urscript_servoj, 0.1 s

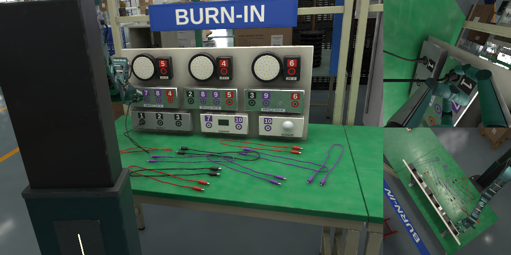R joints -7 38 67 6 -94 22, 704 61 183, 75 -7 -66, 62 -29 73, 38, tips 0 30 107, 22 13 152, -23 13 152. Torso joints 770. Base. Camera -819 -361 676, 92 9 -39, 7 -100 -7
servoj([-0.1162, 0.6569, 1.1675, 0.1077, -1.6319, 0.3919])
rq_move(190)
set_thumb([0.000, 0.030, 0.107])
set_index([0.022, 0.013, 0.152])
set_middle([-0.023, 0.013, 0.152])
set_torso([0.770])
set_base([0.000, 0.000, 0.0000])

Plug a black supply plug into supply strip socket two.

servoj([-0.1217, 0.6157, 1.2984, 0.1073, -1.7196, 0.4068])
set_middle([-0.022, 0.013, 0.152])
set_base([0.000, 0.000, 0.0004])
